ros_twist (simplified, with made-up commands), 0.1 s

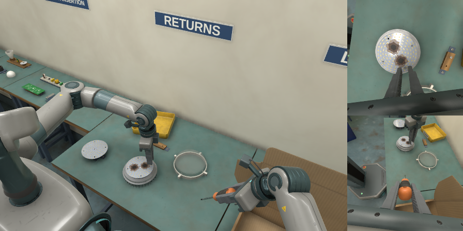R 421 -349 272, 15 55 -82, 97 -26 0, 32. L 543 45 78, 0 0 -100, 91 42 0, 19. Base. Camera -49 -470 968, 65 42 -63, 54 -84 -1

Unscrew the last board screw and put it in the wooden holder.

right_twist: {linear: {x: 0.000, y: 0.000, z: 0.000}, angular: {x: 0.00, y: 0.00, z: 0.00}}
right_gripper: {position: 0.000}
left_twist: {linear: {x: -0.001, y: 0.001, z: -0.060}, angular: {x: 0.00, y: 0.00, z: 0.00}}
left_gripper: {position: 0.019}
cmd_vel: {linear: {x: 0.000, y: 0.000}, angular: {z: 0.00}}
